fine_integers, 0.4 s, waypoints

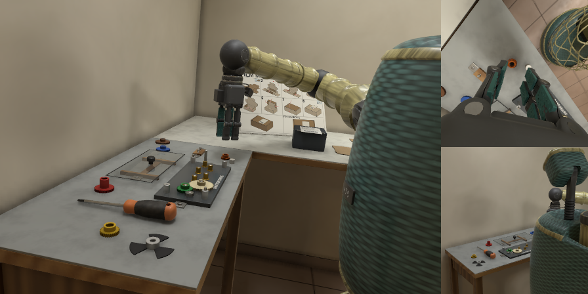R 458 -392 88, 0 0 -100, -45 89 1, 38. Base. Camera 405 589 293, 7 -97 -25, -99 -9 9
45803,-39158,8843,7275,-30530,-92,3769,0,0,0

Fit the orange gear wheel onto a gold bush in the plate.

45760,-39751,6798,7261,-30493,68,3769,-3,1,-2
